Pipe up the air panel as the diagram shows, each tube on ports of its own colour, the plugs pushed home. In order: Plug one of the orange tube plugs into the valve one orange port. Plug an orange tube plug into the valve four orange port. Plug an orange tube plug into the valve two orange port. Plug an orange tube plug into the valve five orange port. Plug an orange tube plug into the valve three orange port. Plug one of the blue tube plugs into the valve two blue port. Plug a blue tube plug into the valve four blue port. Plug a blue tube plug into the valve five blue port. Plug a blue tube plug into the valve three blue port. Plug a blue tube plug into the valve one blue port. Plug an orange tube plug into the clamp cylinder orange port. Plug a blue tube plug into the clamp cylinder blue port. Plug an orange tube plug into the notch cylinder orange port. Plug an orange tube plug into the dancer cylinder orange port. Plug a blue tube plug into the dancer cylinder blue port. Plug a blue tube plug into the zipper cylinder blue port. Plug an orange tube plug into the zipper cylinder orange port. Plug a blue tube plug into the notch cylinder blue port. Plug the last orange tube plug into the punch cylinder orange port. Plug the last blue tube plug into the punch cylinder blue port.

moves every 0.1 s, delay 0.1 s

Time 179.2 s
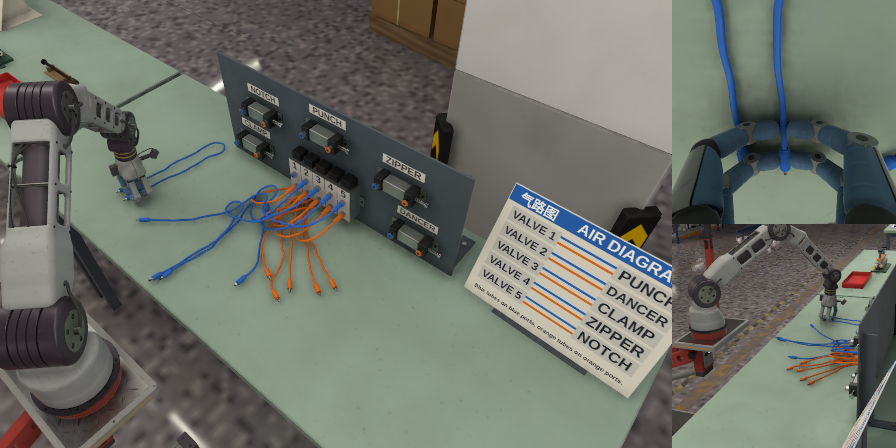C548 R348771533493600495565501424004t518489629i518510628m482512629r482488629e356646465

Rt500501500m500494498r500506498
Rt500502500i500497499m500493498
Rt500503499i500496498m500492497r500508497
Rt500504498i500495497m500491496r500509496
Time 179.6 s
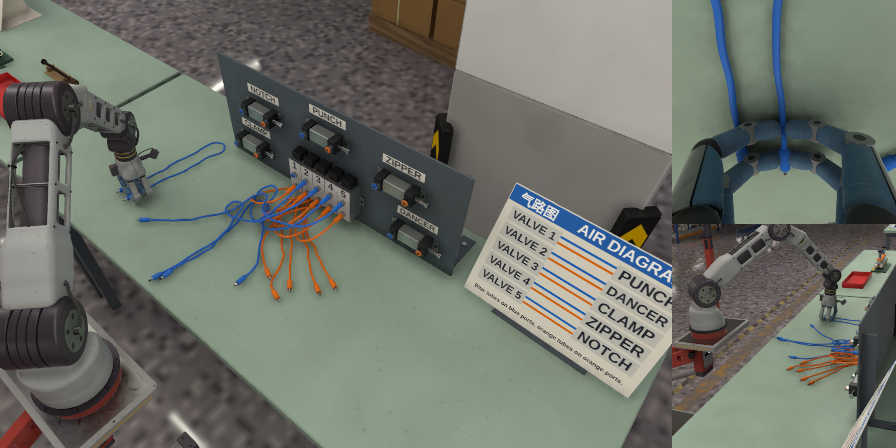C548 R348771533493600495565500424003t518490629i518509628m482512629r482488629e356647465

R500499499t500504498i500494497m500490495r500510496
R500495499t500505498i500493497m500489495r500511496
R500485500i500492496m500488494r500512494
R500477501t500506497i500491495m500487493r500513493
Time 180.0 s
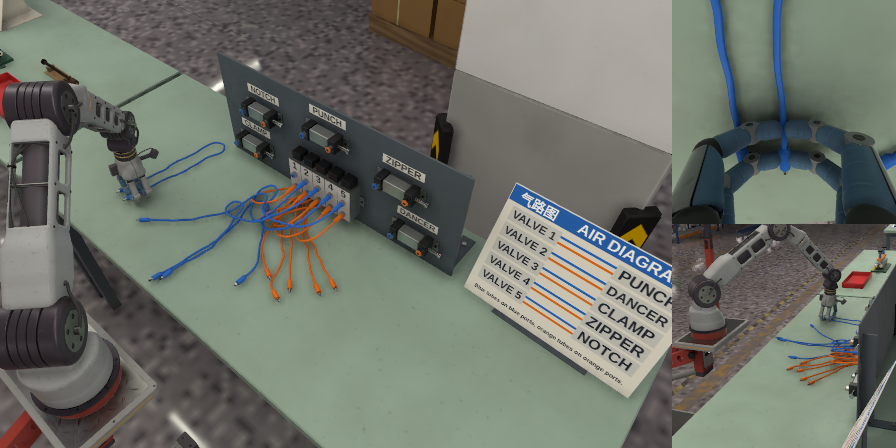C548 R348770532493600494565500424002t518491629i518509629m482512630r482489630e356646464

R500478500t500507496i500490494m500486492r500514492
R500485500i500489494m500485492r500515492
Rt500507495i500488493m500484491r500516491
R500498500
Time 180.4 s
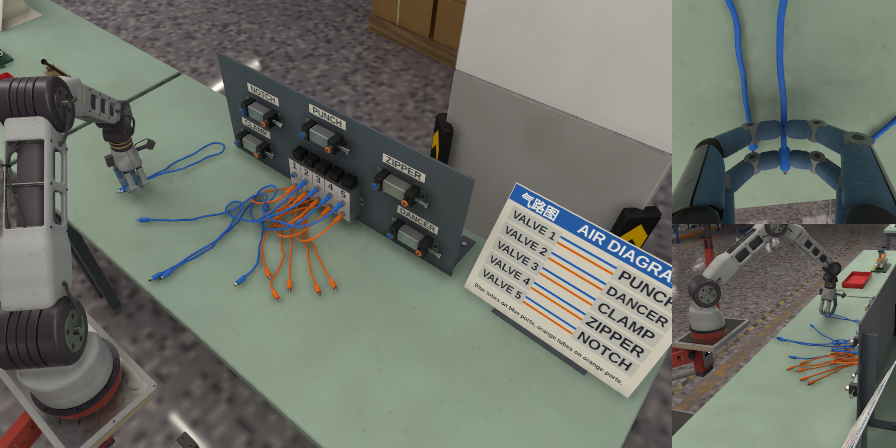C548 R348761532493600495565500424001t518492629i518509629m482512631r482489630e356641461

Rt500508495
hold
Ri500487492m500483490r500517490
R501499500500499500500t500510493i500484490m500480487r500520487
R503497499500497500500t500511493m500479487
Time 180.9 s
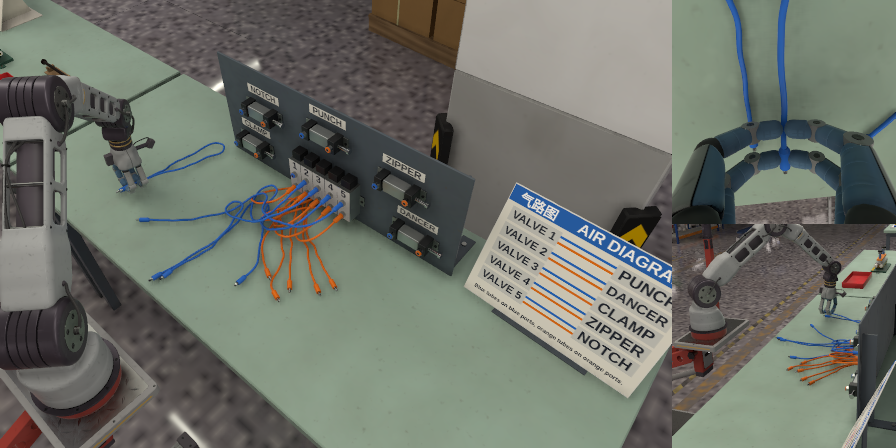C548 R348761532493600495565500424001t518492629i518508629m482512631r482489631e356641461

R509489497500490500500i500483489m500479486r500521486
R515479494500481500500t500512492i500482488m500478485r500522485
R524469491500471500500i500481488m500477485r500523485
R532463490500463500500t500513491i500480487m500476484r500524484
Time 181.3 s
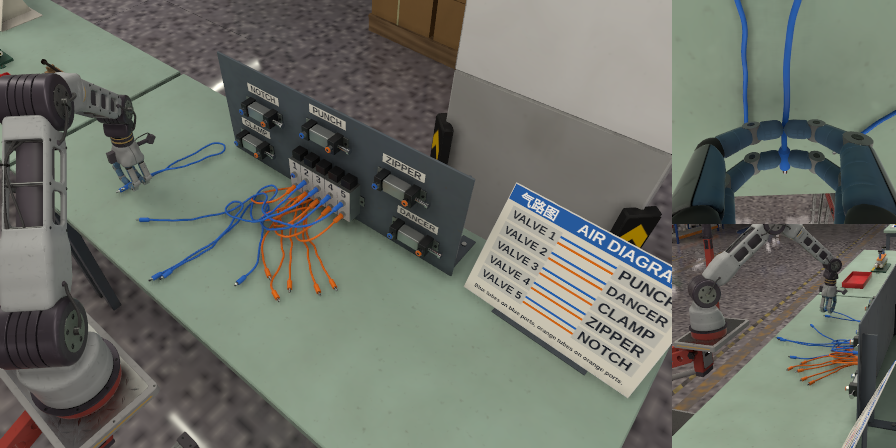C548 R352756531494600494576500435000t518492629i518508629m482511631r482489631e358638459

R538463487500458500500i500480486m500476483r500525483
R542469484500455500500t500514490i500479485m500475482
R548479482500453500500r500526482
R552488481500451500500
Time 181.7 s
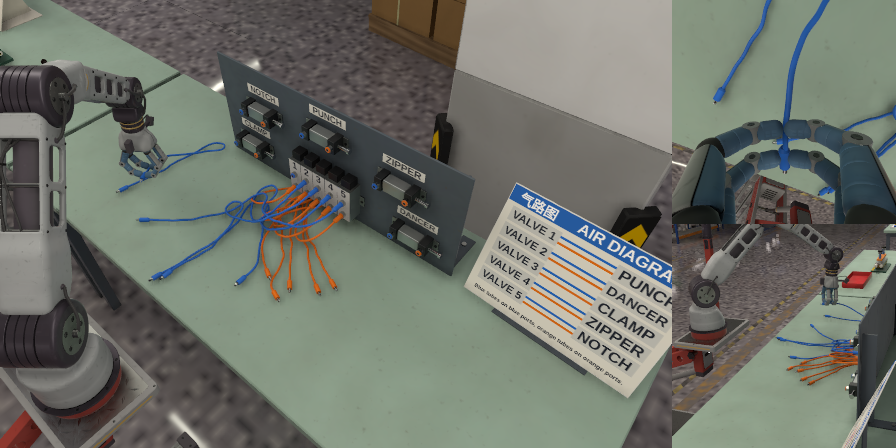C548 R371740524500600492600500500000t518492630i518508629m482511631r482489631e367627448

R555494480500449500500
R557496479500448500500
R558498479500448500500i500479485
R557498479500449500500r500526481
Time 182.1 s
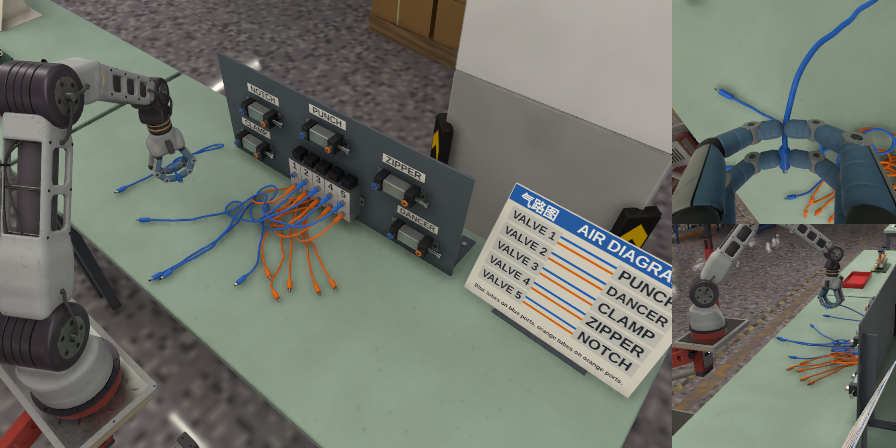C548 R392738516505600493578500562000t518492630i518508629m482511631r482489631e374623442

R555498479500450500500m500474481
R553497480501452500500i500479485
R552498481501453499500t500514489
R553500483500453499500
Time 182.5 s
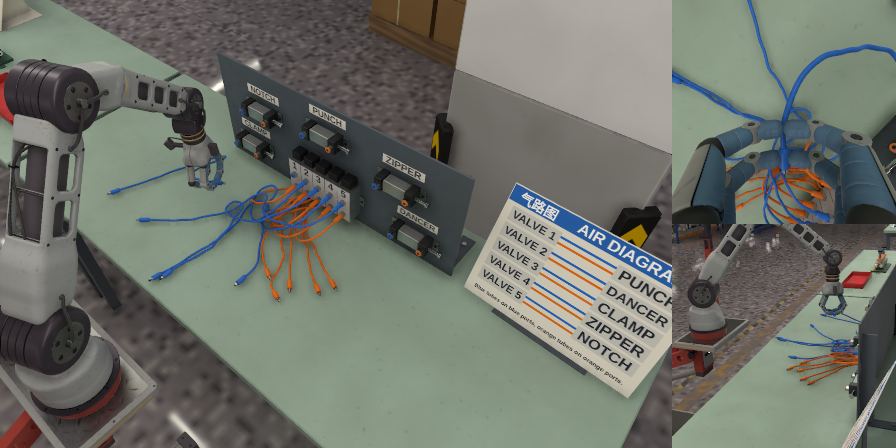C548 R417737506507600499515500599000t518492630i518508629m482511631r482489631e384620435

R551504487500455500500
R549509494500459500500
R544514502500466499500
R539518510500473499500
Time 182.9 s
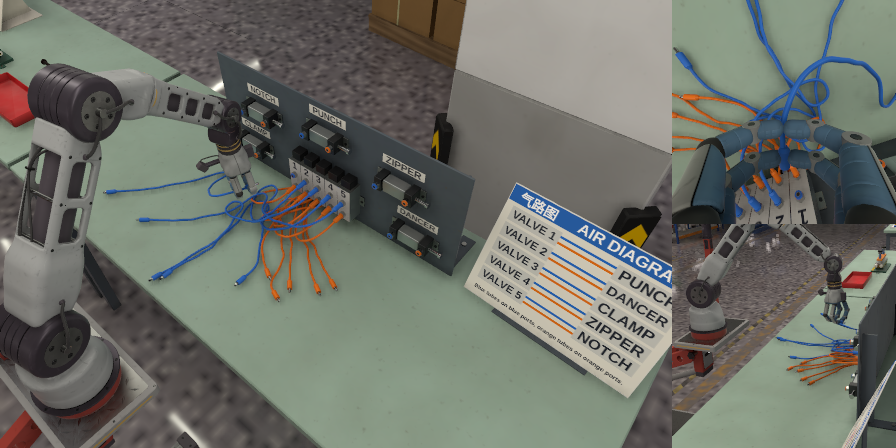C548 R439738501507600504450500587000t519492630i518507629m482511631r482489631e395621432

R532518515500481500500
R525515517500489500500
R517510516501494499500
R511506512501497499500
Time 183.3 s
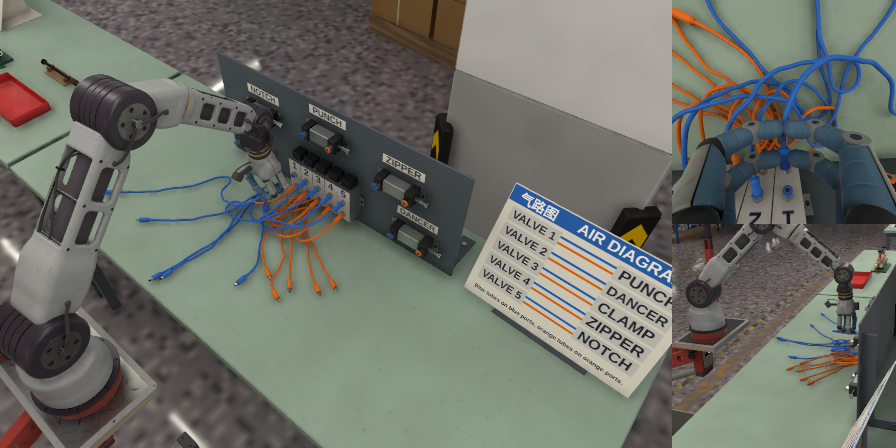C548 R453746506505600505427500568000t519492630i518507629m482511631r482489631e405631439

R506503507
R503501503
R501500501
hold
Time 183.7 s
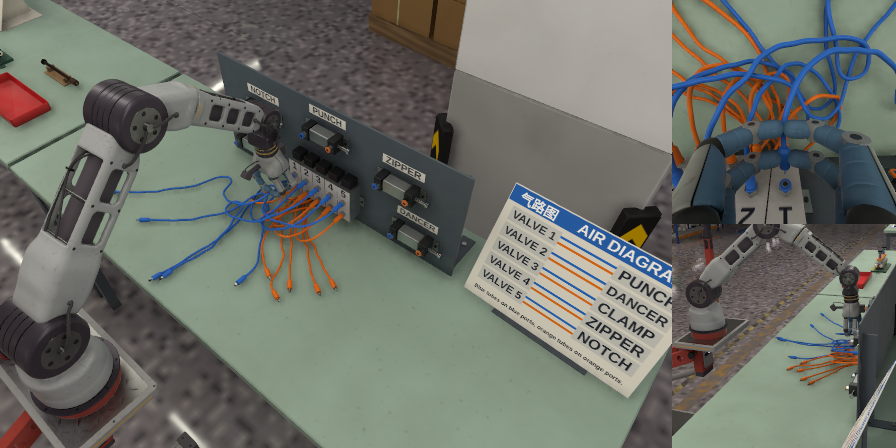C548 R457747510506600506425500566000t519492630i518507629m482511631r482489631e407634441

hold
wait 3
R501500501
R503499503499500501500
R505499506
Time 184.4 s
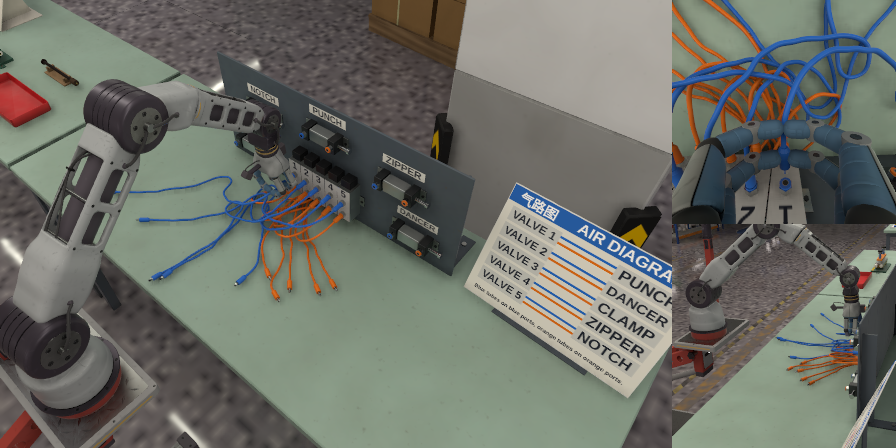C548 R457747511505600506425500566000t519492630i518507629m482511631r482489631e407635441

R506499508499500501500
R506499507499500501500
R506500507
R506500507
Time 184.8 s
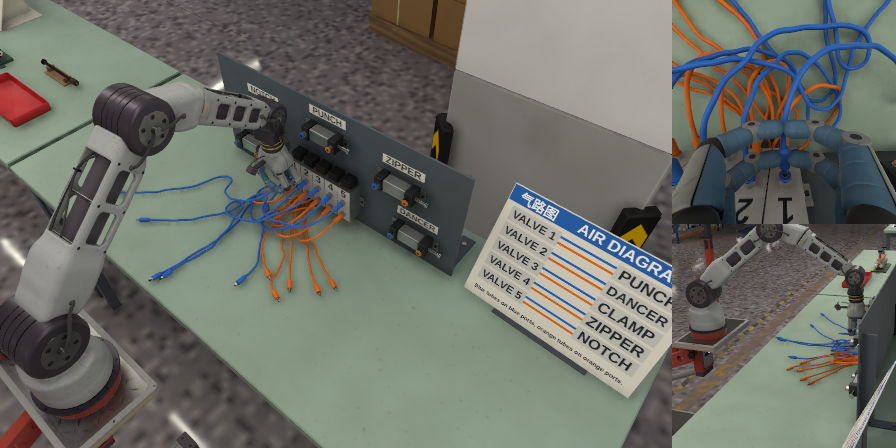C548 R460747513504600504425500566000t519492630i518507629m482511631r482489631e409638443

R505500506
R506499506
R506499507
R506499507
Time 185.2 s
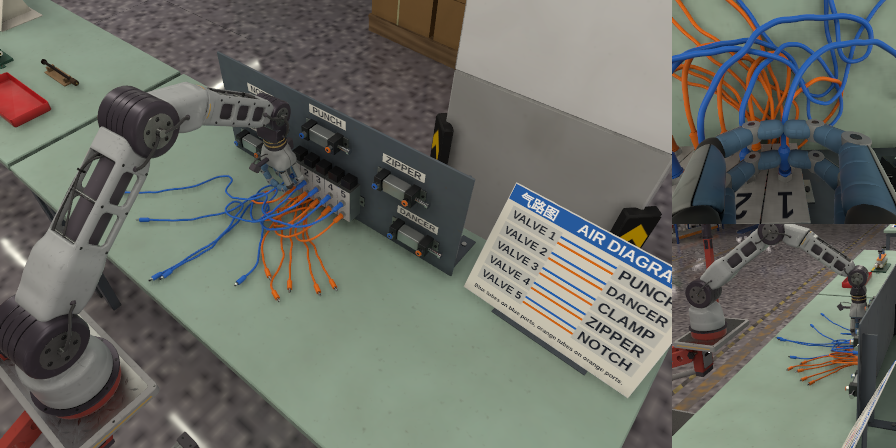C548 R462747515504600504425500566000t519492630i518507629m482511631r482489631e410640445

R505499506
hold
hold
R502499502
R500499500
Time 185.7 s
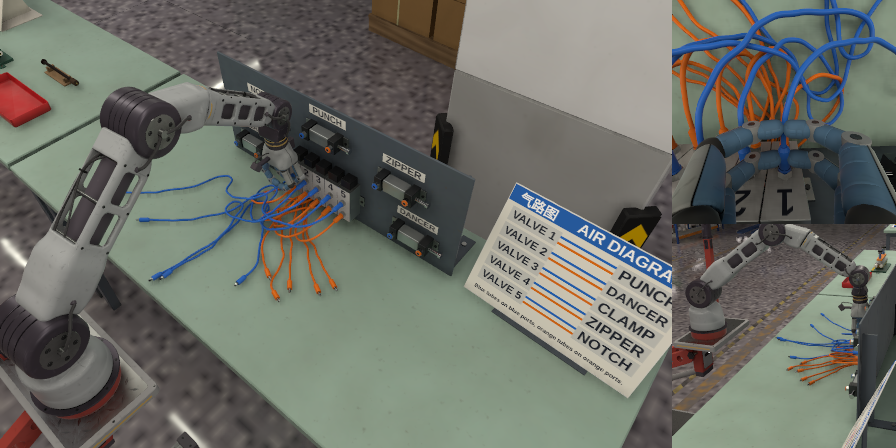C548 R462747516504600504425500566000t519492630i518507629m482511631r482489631e410641445

R499499499
R499499499
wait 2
Rt500513490i500481487m500477483r500524483
Rt500505495i500491494m500487491r500514491
Rt500496499i500503500m500499497r500501497
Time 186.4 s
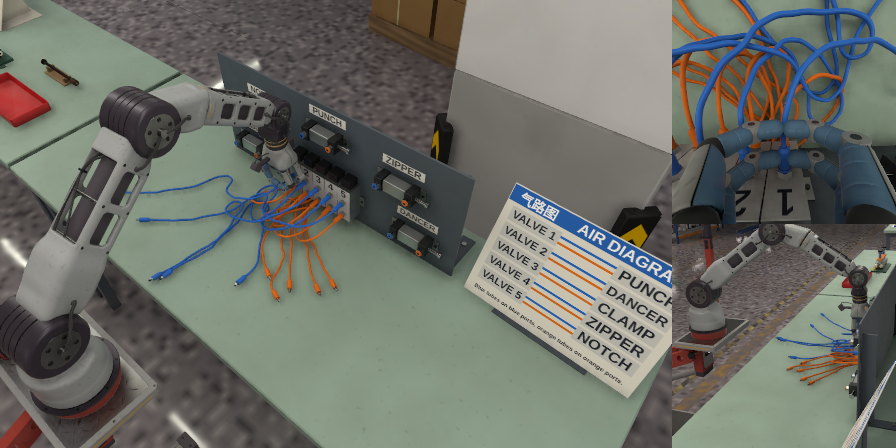C548 R462747516504600504425500566000t519492630i518507629m482511631r482489632e410640445

Rt500492500i500508501m500504499r500496499
Rt500492501i500509502m500505499r500495499
Rt500495502
Rt500499501i500503501r500498500
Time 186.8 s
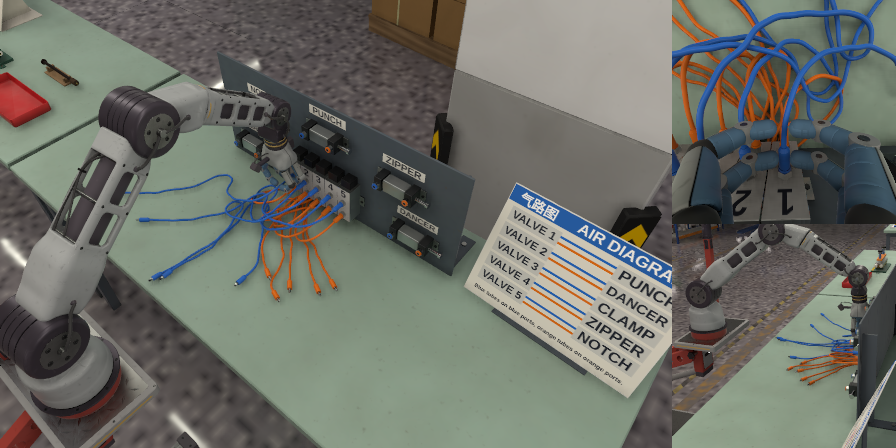C548 R462747515504600505425500566014t519485630i518514630m482514630r482486630e410640445

hold
Ri500499500m500500501
Rr500499501
R500499500
Rm500499500
R499496499
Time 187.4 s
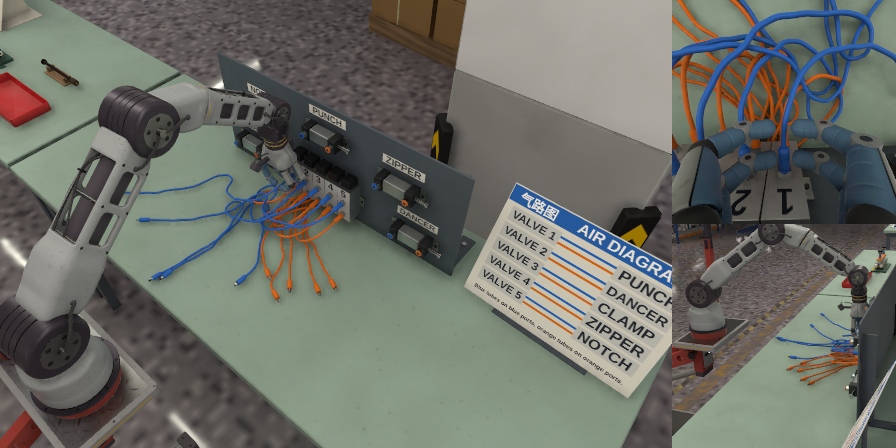C548 R462747515504600505425500566015t519485631i518515631m482516631r482484631e410640445

R497493497500501500500r500501500
R492488491500504500500
R486484483500509500500
R483480475500515500500
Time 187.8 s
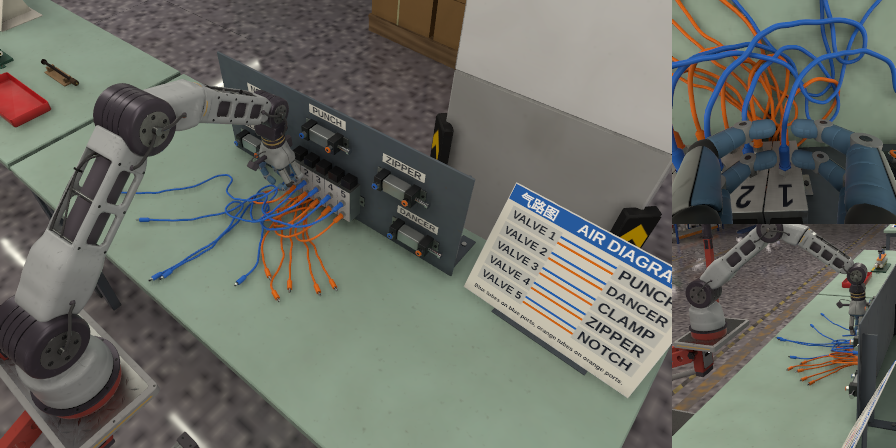C548 R459743513505600505428500570015t519485631i518515631m482515631r482485631e407634441

R484482468499521500500
R494487462499528500500
R510493457500535500500
R525498454500541500500
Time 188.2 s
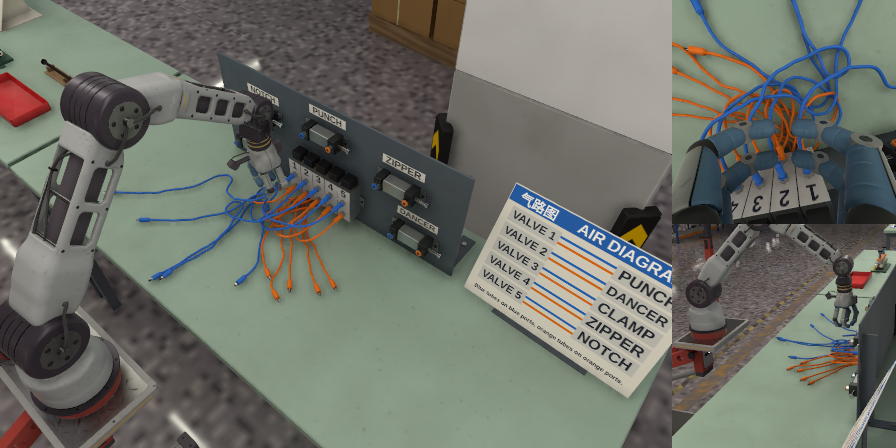C548 R454736500506600503452500587014t519485631i518515631m482515631r482485631e402625433

R535502452500545500500
R541505450499547499500
R543505450499548499500
R542505451499548499500
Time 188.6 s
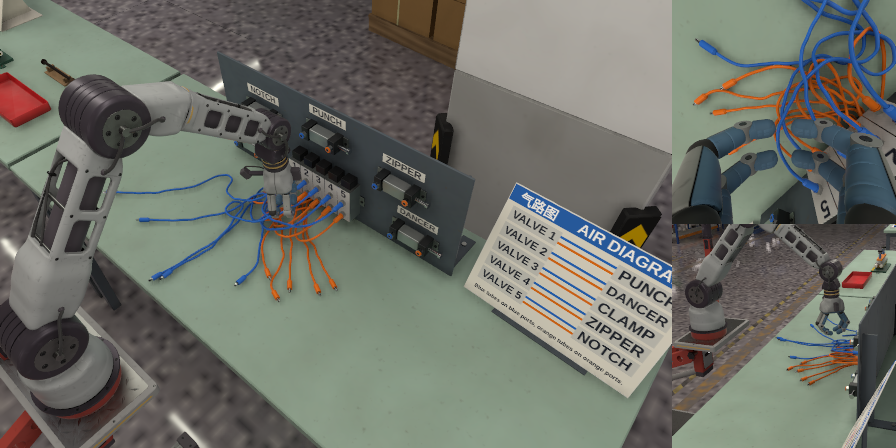C548 R468737479507600499516500599014t519485631i518515631m482515631r482485631e408622423

R541505451499548499500
R537504456499543499500
R531503464499535499500
R521503476499524500500
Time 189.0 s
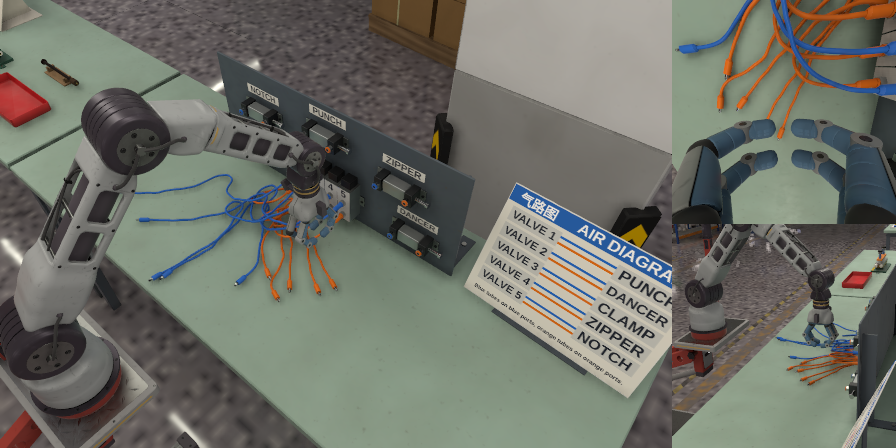C548 R485739457506600494576500565014t519485631i518515631m482515631r482485631e417624416

R511502487500513500500
R504500495500505499500
hold
hold
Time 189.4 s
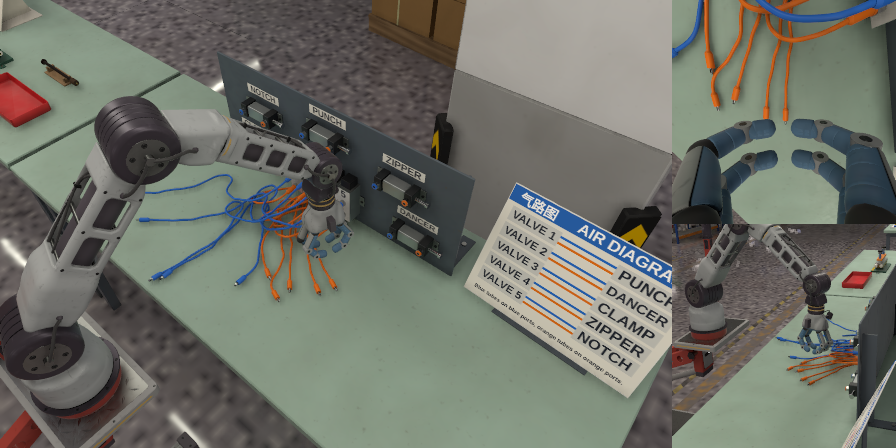C548 R491739450504600493590499544014t519485631i518515631m482515631r482485631e421626413

R501504500500500500500
R502510500
R503524499500502500500
R504538499500503500500
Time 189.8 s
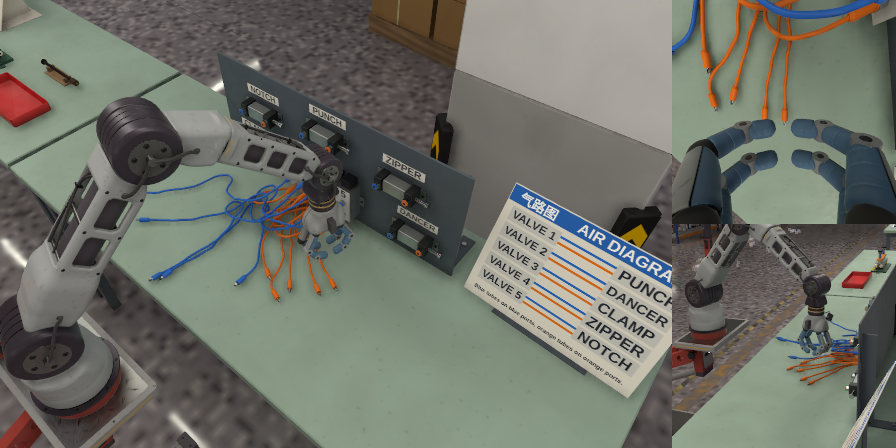C548 R492742450504600493590499544014t519485631i518515631m482515631r482485631e423628414

R505548498500503500500
R504548498500502500500
R502541499
R501532500
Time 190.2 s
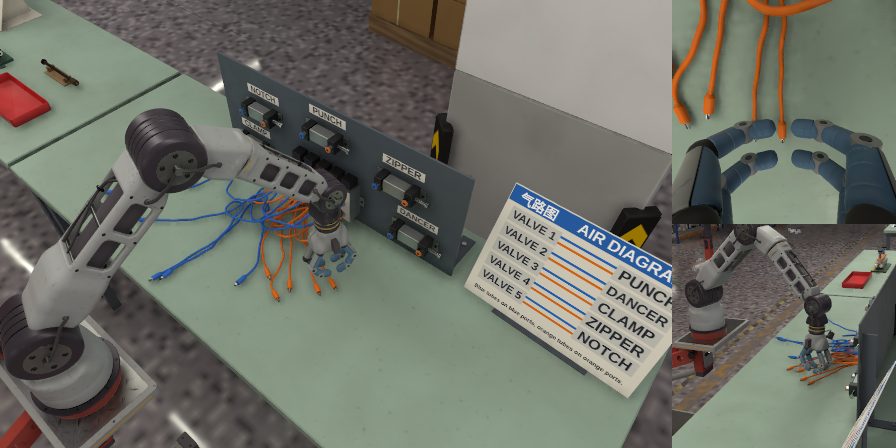C548 R494763449503600492591500541014t519485631i518515631m482515631r482485631e432638419

R500521500
R500513500
R500506500
R500504500
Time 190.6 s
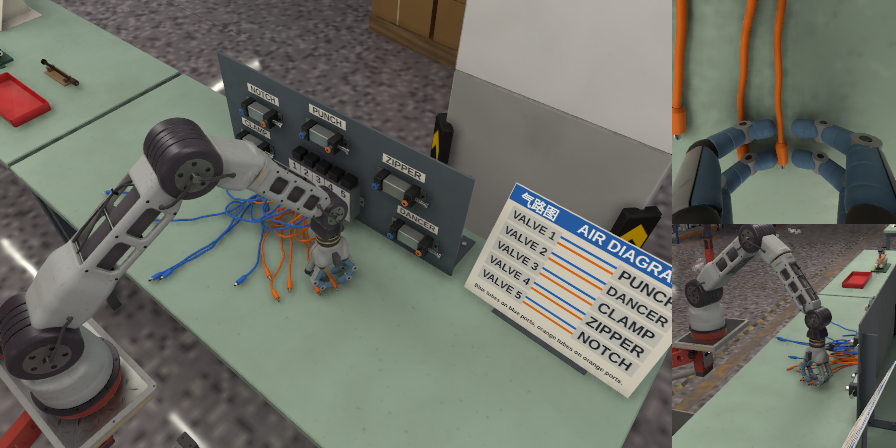C548 R494771449504600492591500541014t519485631i518515630m482515631r482485631e434641420

hold
hold
Ri500501501r500499500
hold
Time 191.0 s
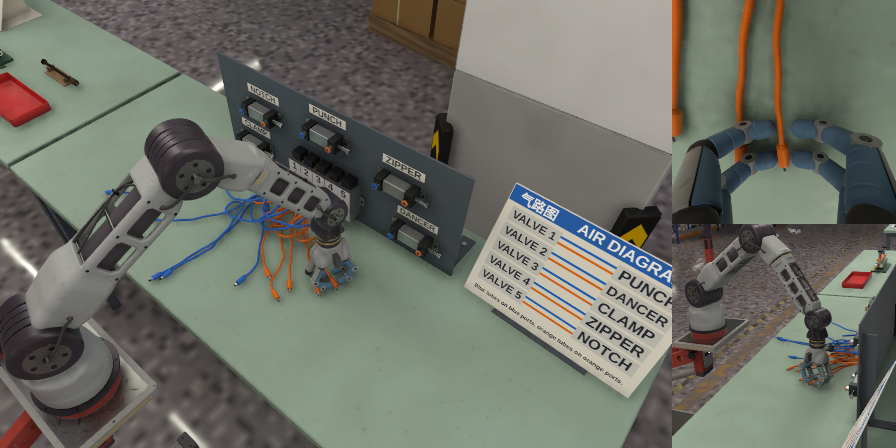C548 R494771450504600493591500541014t519485630i518515630m482515631r482485631e434642420

Rt499500501
hold
hold
Rt500502501i500497501m500496500r500504500
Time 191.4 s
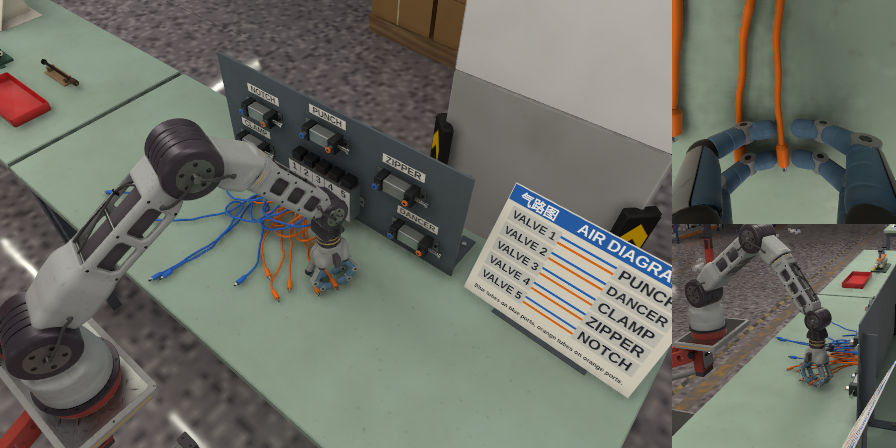C548 R494771450504600493591499541013t518485630i518515630m482515631r482484631e434642420

Rt501500500i500498500m500497499r500502499
Rt501504498i500493497m500492496r500508496
Rt500507496i500488494m500488493r500512493
Rt500508496i500487493m500486492r500514492
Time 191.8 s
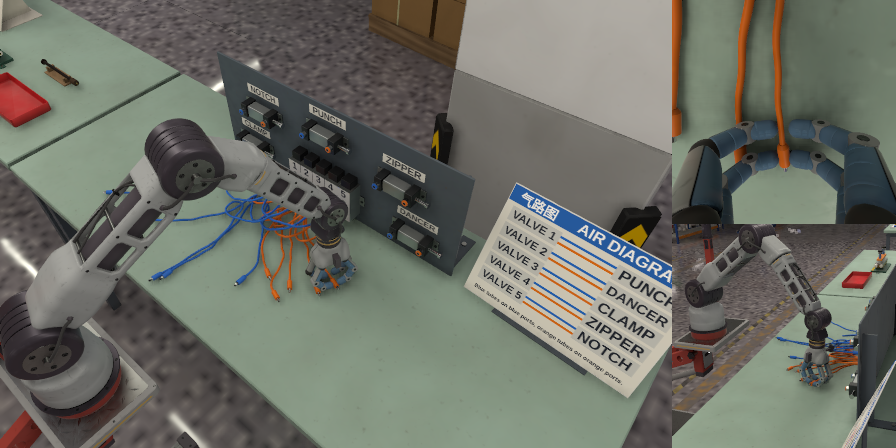C548 R494771449504600493591499541009t519487629i518512629m482512630r482487630e434642420

Rt500507497
Rm500487493r500513493
Rt500507497i500490495
R500500500m500486493r500514493
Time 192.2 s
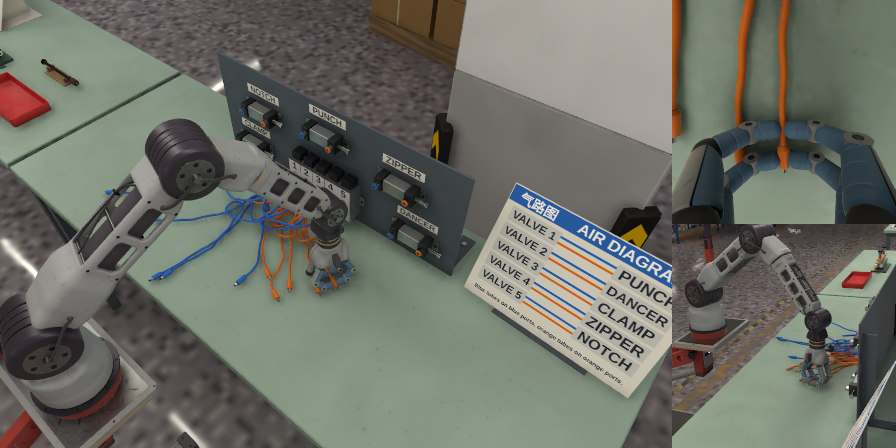C548 R494771449504600492591500541002t519490628i518508628m482511629r482488629e434642420

R500498500
R500491500i500489494
R500480500t500507496m500485492r500515492
R500476500
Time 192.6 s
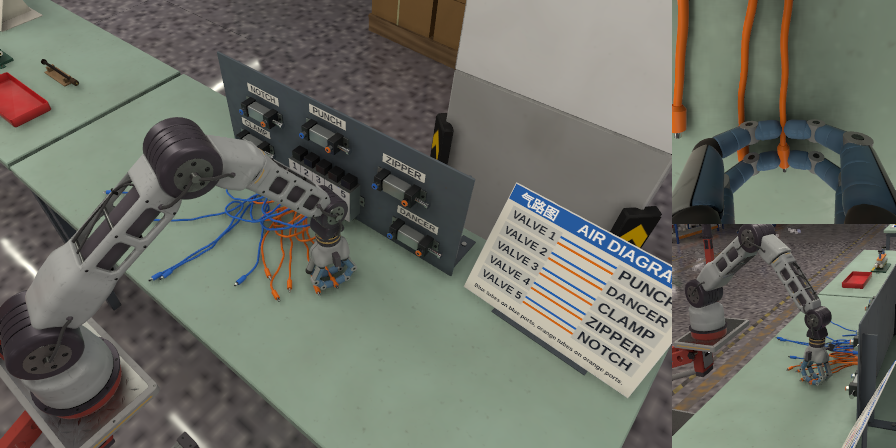C548 R494769449504600492591500541001t519491629i518508629m482511630r482488630e434641420

R500481500t500508496
R500489500
Ri500488493
Rr500516492
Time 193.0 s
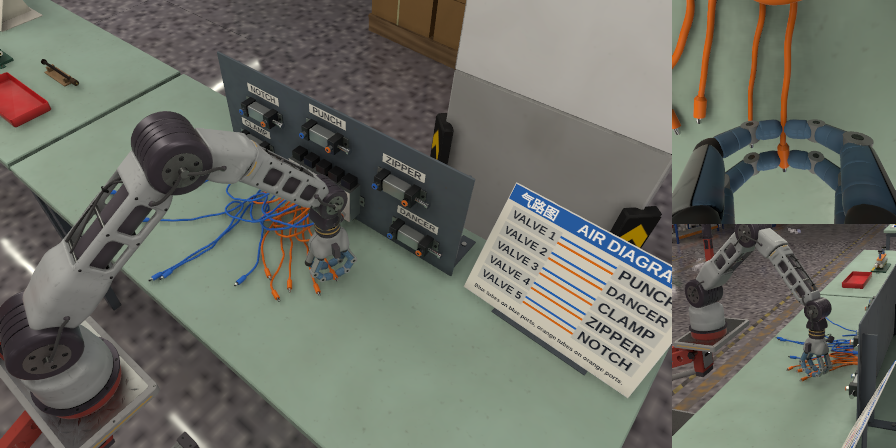C548 R494761449504600492591499541001t519491629i518508629m482511630r482488630e431636418

hold
hold
R499498501t500512492i500482488m500479486r500521486
R497495503500498500500t500514491i500479486m500476484r500524484
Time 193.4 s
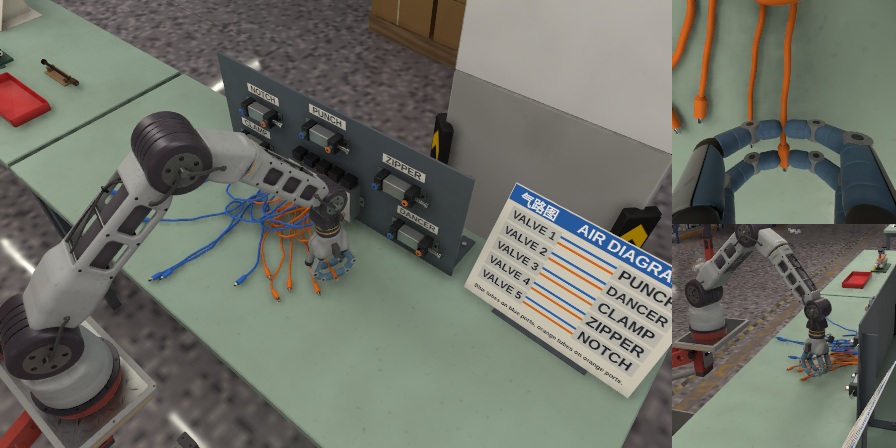C548 R494761449504600492591500541001t519491629i518508629m482511631r482489630e431636418

R492487508500493500500i500479485m500476483r500524483
R486478514500487500500
R479467520500481500500i500478485m500475483r500525483
R473462525500477500500t500514490
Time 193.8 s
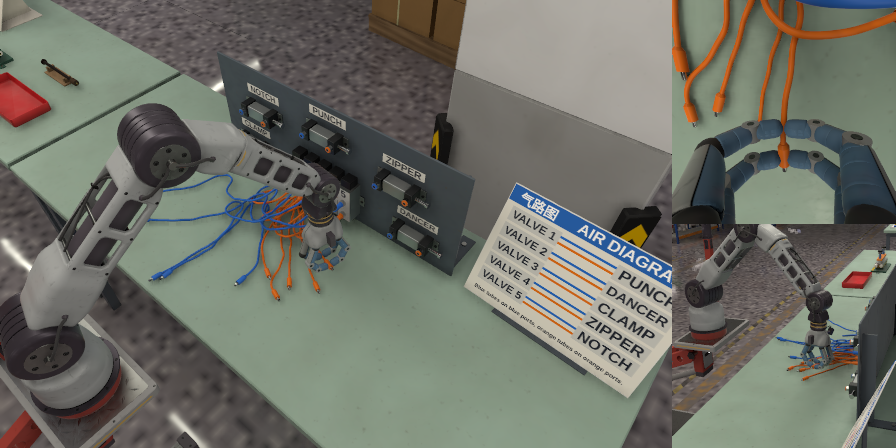C548 R489754454505600493585500553001t519492630i518508630m482511631r482489630e426633418

R468463529500475501500
R465470533500473501500i500478483m500475482
R460481537500471501500
R456489541500470501500
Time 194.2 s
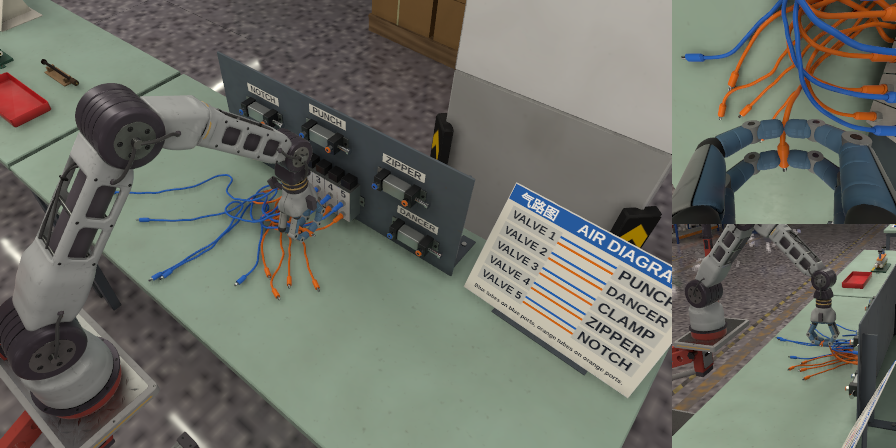C548 R475740468507600495557500582000t519493629i518508630m482510631r482488631e413624420

R454495543500470501500
R453497544501469501500
R453498544501469501500
R453497544501469501500
